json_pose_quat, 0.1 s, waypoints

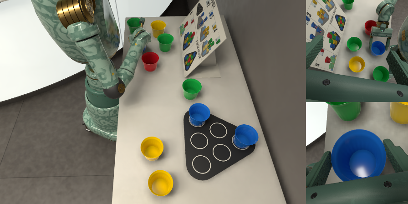R 253 46 73, -4 75 -66, 100 5 0, 87. L 389 213 444, 4 -76 -65, -99 5 -11, 110. Base. Camera 249 -931 899, 4 55 -83, 100 -9 -1
{"right": {"position": [0.253, 0.046, 0.073], "rotation": [0.299, -0.627, -0.661, -0.283], "gripper": 0.087}, "left": {"position": [0.389, 0.213, 0.444], "rotation": [0.267, 0.609, -0.672, 0.326], "gripper": 0.110}, "base": [0.000, 0.000, 0.000]}

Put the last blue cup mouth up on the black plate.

{"right": {"position": [0.264, 0.035, 0.116], "rotation": [0.286, -0.658, -0.631, -0.296], "gripper": 0.082}, "left": {"position": [0.388, 0.213, 0.443], "rotation": [0.265, 0.609, -0.672, 0.327]}}
